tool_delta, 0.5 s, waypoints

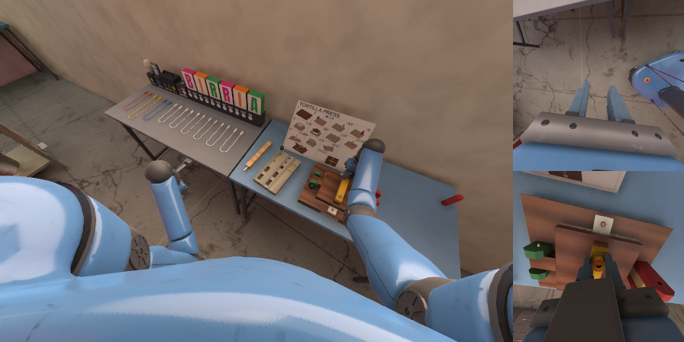R 464 746 440, 0 100 -1, 99 0 -13, 25. L -322 672 337, -8 97 23, 69 22 -69, 34. Base. Camera 870, 0 84 54, 100 0 0

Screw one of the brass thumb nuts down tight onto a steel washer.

R500500499500500624475 L500500500 B500500500
